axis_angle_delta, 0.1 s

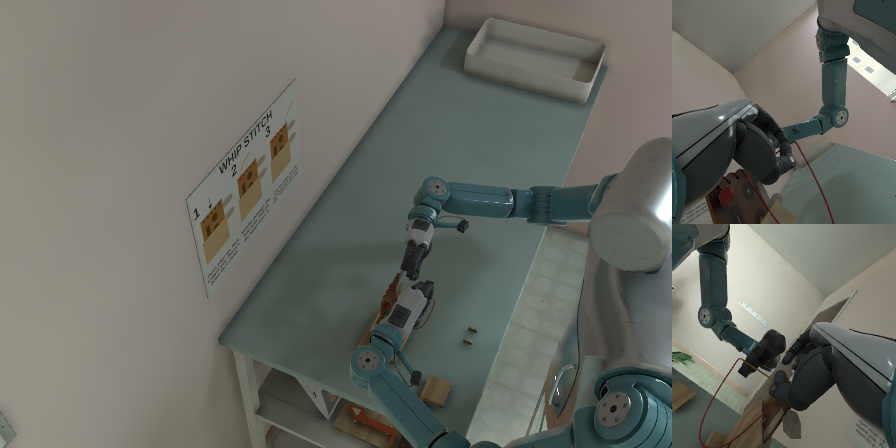R 461 -103 190, 3 76 -65, 8 65 76, 5, tips 18 33 107, 18 61 107, 7 44 74. L 418 -95 168, -28 -82 -50, 12 48 -87, 0, tips 18 -39 106, 19 -51 108, 7 -44 66. Base. Camera 351 828 1339, 19 -66 -72, -96 -27 0

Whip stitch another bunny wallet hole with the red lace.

right position: 0.7 -0.1 1.0; rotation: -0.99 0.06 -0.11 9.0; gripper: 0.5; thumb: 0.0 0.0 0.0; index: 0.0 0.0 0.0; middle: 0.0 0.0 0.0
left position: 0.4 -0.2 0.0; rotation: -0.05 0.20 0.98 1.5; gripper: 0.0; thumb: 0.0 -0.3 -0.1; index: 0.0 0.3 -0.2; middle: 0.0 0.0 0.0
base: 0.0 0.0 0.0
